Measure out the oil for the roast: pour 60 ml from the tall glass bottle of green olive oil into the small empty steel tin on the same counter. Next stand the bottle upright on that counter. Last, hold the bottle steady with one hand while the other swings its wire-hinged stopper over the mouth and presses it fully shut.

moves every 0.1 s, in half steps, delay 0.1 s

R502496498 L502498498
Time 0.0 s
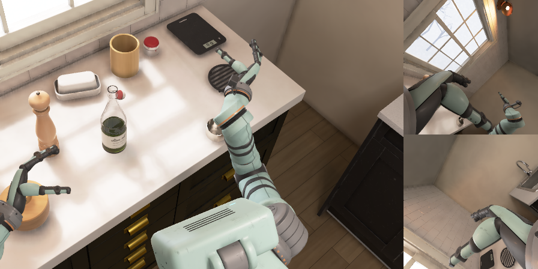C552 R546703474456483588589505545081t513490603i518589604m503590605e568779431 L453712383591492540541504409081t513510603i518411604m503411605e420779304

Rt500499500i500502500
Rt500493497i500508496m500505498
Rt500486492i500512493m500512493
Rt499483489i500517489m500514491
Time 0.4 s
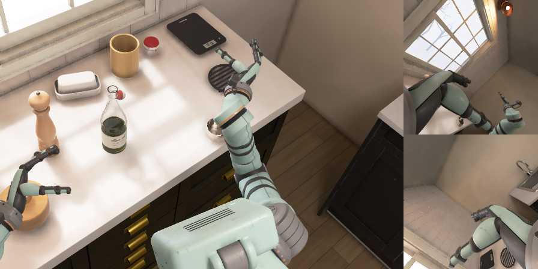C552 R546703474456483588589505545081t512488603i518590604m503591605e568779431 L453712383591492540541504409081t513510603i518411604m503411605e420780304

Rt500486489i500517487m500513490
Rt500491492m500510492
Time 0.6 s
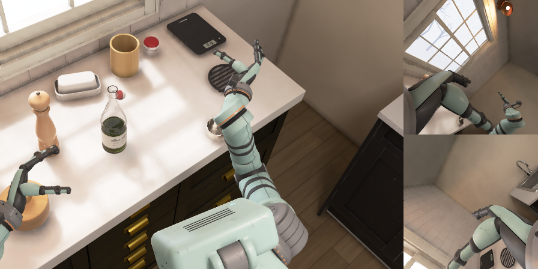C552 R546703474456483588589505545081t512477597i518598600m503599600e568779431 L453712383591492540541504409081t513510603i518411604m503411605e420780304

Ri500505494m500507494
Ri500503497
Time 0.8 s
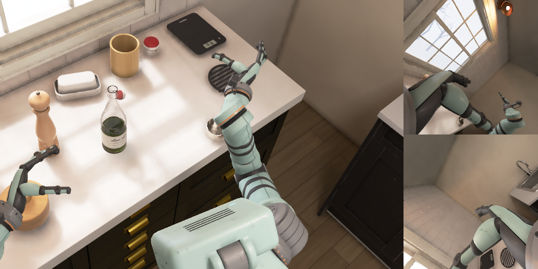C552 R546703474456483588589505545081t512471591i518607593m503606594e568779431 L453712383591492540541504409081t513510603i518411604m503411605e420780304

Ri500501499
R494514498500496500500
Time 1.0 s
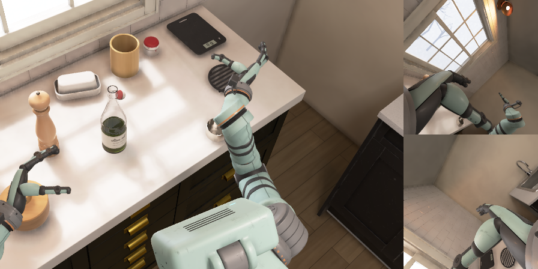C552 R546703474456483588589505545081t512469589i518609591m503610591e568779431 L453712383591492540541504409081t513510603i518411604m503411605e420780304

R484538503500490498500t500501500i500499500
R474558507500484496500
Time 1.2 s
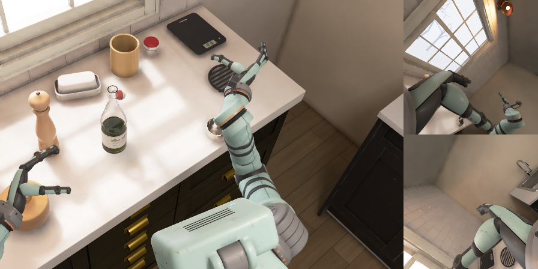C552 R545705474455484588588505546081t513469589i518610590m503610591e569781430 L453712383591492540541504409081t513510603i518411604m503411605e420779304

R468572510498478496500
R465582512498476496500t500501501
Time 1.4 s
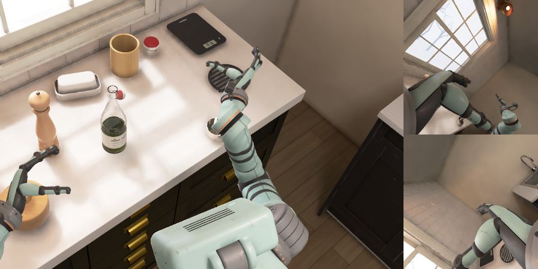C552 R542711475450484585586504551081t513469589i518609590m503610591e572786426 L453712383591492540541504409081t513510603i518411604m503411605e420780304

R461588514498476496500t500504503i500497502m500498501
R461588514498476496500t500501501i500500501m500500501
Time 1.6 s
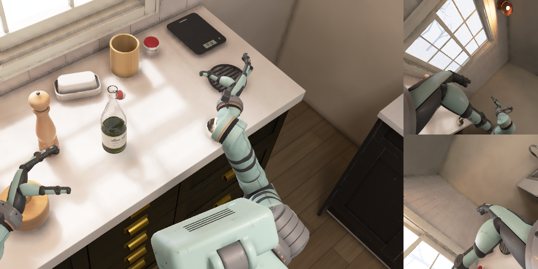C552 R538721477442486580581503559081t513470589i518609590m503610591e577792420 L454712383591493540541504409081t513510603i518411604m503411605e420780304

R459588512500474496500t500504503i500498502m500498501
R459588512500474494500t500499500i500501500m500501500e533532444
